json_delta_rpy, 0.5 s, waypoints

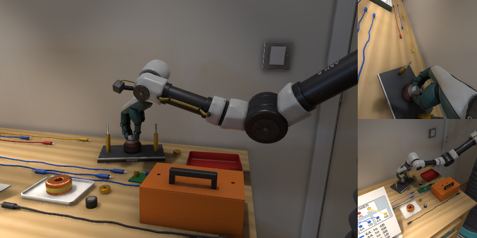R 571 -552 886, 0 0 -100, 61 -79 0, 16, tips 8 31 123, 24 61 125, 6 63 125, -10 43 56, -22 42 51. Base. Camera 454 262 1138, -4 -97 -23, -100 3 3

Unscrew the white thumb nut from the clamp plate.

{"arm": {"position": {"x": -1.5, "y": -1.2, "z": 1.0}, "rotation": {"roll": 0.1, "pitch": 0.1, "yaw": 31.9}, "grip": 0.02, "thumb": {"thumb_x": 8.9, "thumb_y": 21.3, "thumb_z": -6.5}, "index": {"index_x": -2.6, "index_y": -10.0, "index_z": -3.9}, "middle": {"middle_x": -0.5, "middle_y": -11.7, "middle_z": -4.2}, "ring": {"ring_x": -0.1, "ring_y": 0.2, "ring_z": -0.1}, "little": {"little_x": 0.3, "little_y": 0.0, "little_z": -0.1}}, "base": {"forward": -0.1, "left": 0.0, "turn_left": 0.0}}
